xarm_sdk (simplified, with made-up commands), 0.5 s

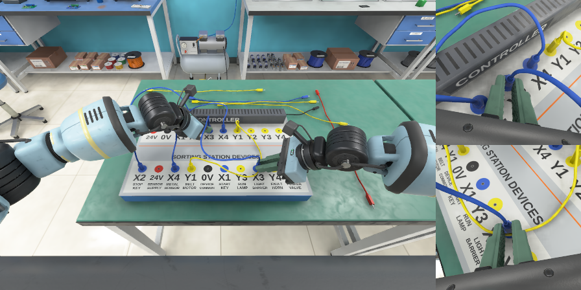R 447 -124 916, 27 64 -72, 94 -34 5, 11. L 595 38 916, 46 -51 -73, -76 -65 -2, 11. Base. Head 0 51. Camera 163 0 1360, 63 0 -78, 0 -100 0
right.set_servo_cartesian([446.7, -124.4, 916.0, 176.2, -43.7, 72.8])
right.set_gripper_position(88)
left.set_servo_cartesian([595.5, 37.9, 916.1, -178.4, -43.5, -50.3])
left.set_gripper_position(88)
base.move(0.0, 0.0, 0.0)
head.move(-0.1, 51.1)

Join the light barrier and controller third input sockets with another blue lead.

right.set_servo_cartesian([446.6, -125.4, 916.0, 175.9, -43.5, 73.0])
right.set_gripper_position(1)
left.set_servo_cartesian([596.5, 37.8, 917.2, -177.9, -43.1, -50.6])
left.set_gripper_position(3)
base.move(0.1, -0.1, 0.0)
